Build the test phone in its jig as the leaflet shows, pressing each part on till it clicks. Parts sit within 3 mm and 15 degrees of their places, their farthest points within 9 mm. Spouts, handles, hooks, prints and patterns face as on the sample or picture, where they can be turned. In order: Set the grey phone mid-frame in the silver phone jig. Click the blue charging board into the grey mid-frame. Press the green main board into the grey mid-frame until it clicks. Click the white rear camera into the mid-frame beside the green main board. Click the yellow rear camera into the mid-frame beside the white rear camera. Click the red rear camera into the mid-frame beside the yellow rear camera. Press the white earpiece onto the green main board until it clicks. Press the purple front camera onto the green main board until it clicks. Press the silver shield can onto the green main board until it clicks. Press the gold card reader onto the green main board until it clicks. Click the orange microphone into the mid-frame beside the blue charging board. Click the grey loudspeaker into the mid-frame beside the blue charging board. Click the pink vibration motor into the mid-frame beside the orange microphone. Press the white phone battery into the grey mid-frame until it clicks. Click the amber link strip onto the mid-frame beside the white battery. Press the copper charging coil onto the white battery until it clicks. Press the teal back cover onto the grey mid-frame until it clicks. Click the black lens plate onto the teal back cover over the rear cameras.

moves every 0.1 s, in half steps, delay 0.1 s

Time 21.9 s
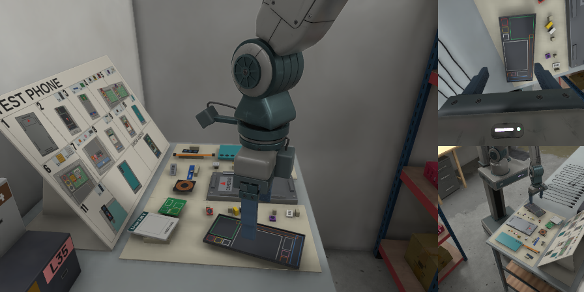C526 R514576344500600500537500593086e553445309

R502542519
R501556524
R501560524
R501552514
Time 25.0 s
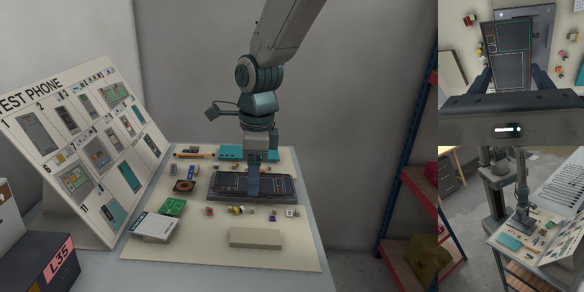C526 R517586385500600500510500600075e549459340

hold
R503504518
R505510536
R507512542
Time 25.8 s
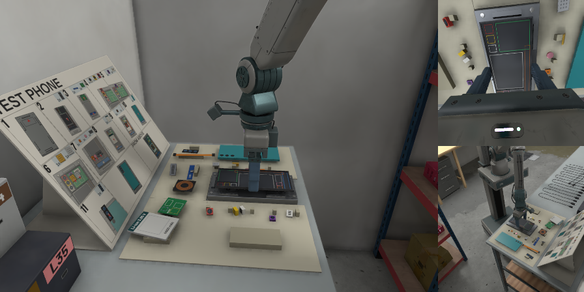C526 R518589392500600500510500599075e549462345

R500514500
R500512500
R500512500
hold
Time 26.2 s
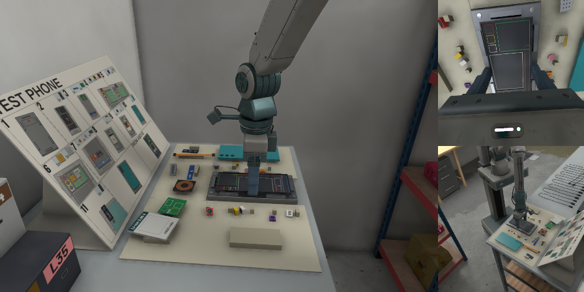C526 R518592392500600500510500599075e548464346

hold
hold
R503502500500500500510
R503502500500500500508
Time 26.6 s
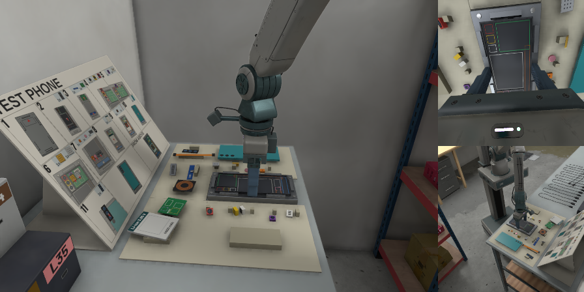C526 R518592392499600500510500599075e548464347

hold
hold
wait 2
R500482500
R497466500
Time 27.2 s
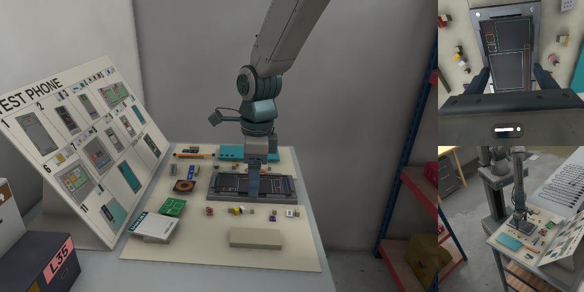C526 R518592393499600500510500599083e548464347

R482462509500498500500
R460472520500498500460
R432482536500496500460
R415488544502496499460e464550505
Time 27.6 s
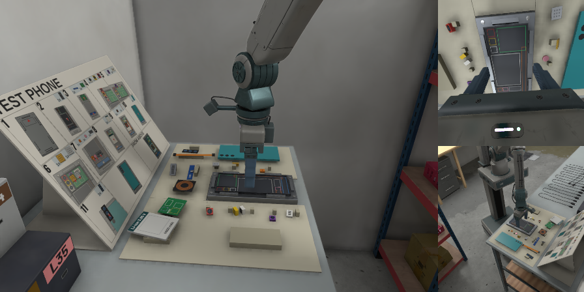C526 R515586394499600500509500600069e549462345

R406494549500494497480e460566510
R405498547e462574519
R406504549500496500500e467584530
R411510548501496502500e471592532
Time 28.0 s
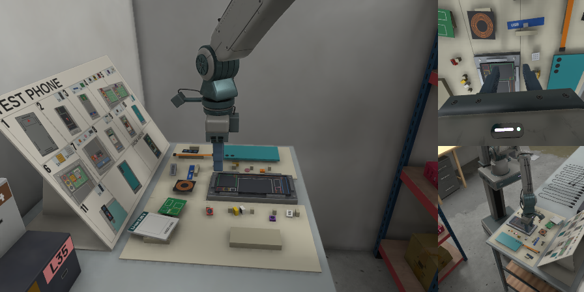C526 R497585403501600500506500600043e542474348

R426516538501496502500
R446516528
R474510515
hold
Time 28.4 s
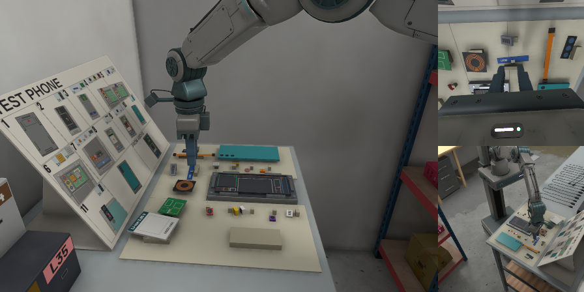C526 R482587411501600500504500600023e537491353

hold
R500498500500498500500
R498500501
hold
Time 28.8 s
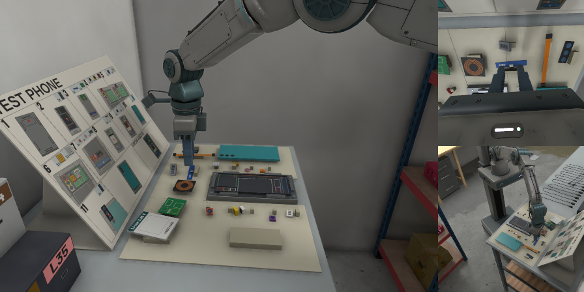C526 R481588412500600500504500600023e537493354

hold
R500520500498500501496
R498538501
R498542501
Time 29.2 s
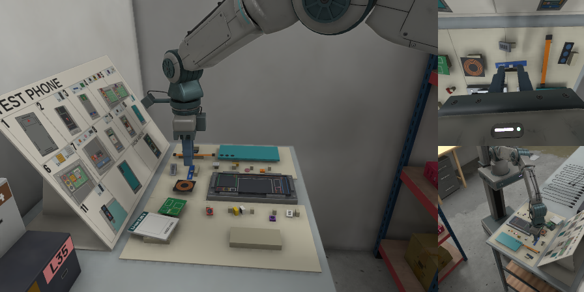C526 R481589412500600500503500600019e537494354

R498526501
hold
hold
R500500500
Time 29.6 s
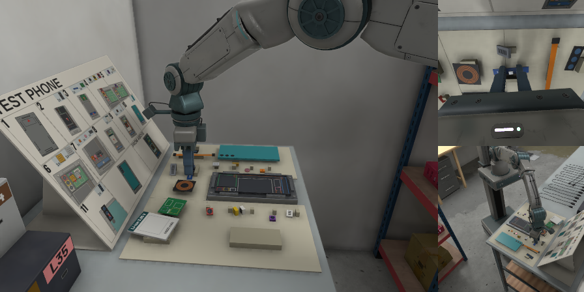C526 R481595412500600499503501600019e536498356

R500500500500500500481
hold
R500500500
hold
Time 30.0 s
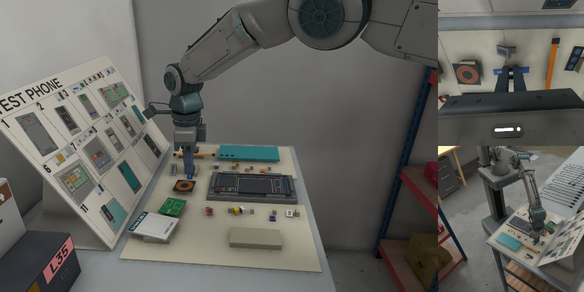C526 R481595412500600499503501600008e536498356

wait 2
R502488499
R502476499
R500464500
R503464498
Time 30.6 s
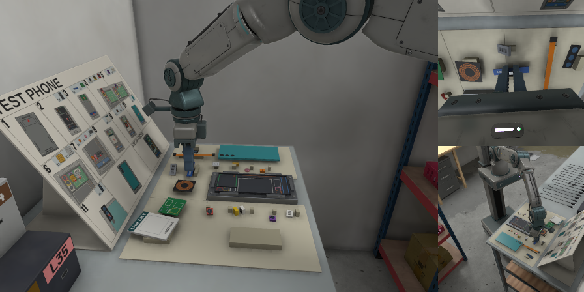C526 R481592412500600500503500600008e537496355

R523468490
R547474482500502500500
R578482471
R598488463500504500500
